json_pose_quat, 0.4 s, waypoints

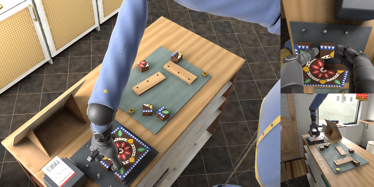R 680 139 48, 1 0 -100, 92 -38 0, 52, tips 0 -38 176, 15 36 178, -15 36 178. Base. Camera 396 609 1189, 18 -58 -79, -95 -31 1
{"arm": {"position": [0.680, 0.139, 0.048], "rotation": [0.001, 0.831, 0.557, 0.003], "gripper": 0.052, "thumb": [0.000, -0.038, 0.176], "index": [0.015, 0.036, 0.178], "middle": [-0.015, 0.036, 0.178]}, "base": [0.000, 0.000, 0.000]}

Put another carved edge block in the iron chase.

{"arm": {"position": [0.681, 0.138, 0.054], "rotation": [-0.074, 0.825, 0.558, -0.051], "gripper": 0.053, "index": [0.015, 0.037, 0.178], "middle": [-0.015, 0.037, 0.178]}}
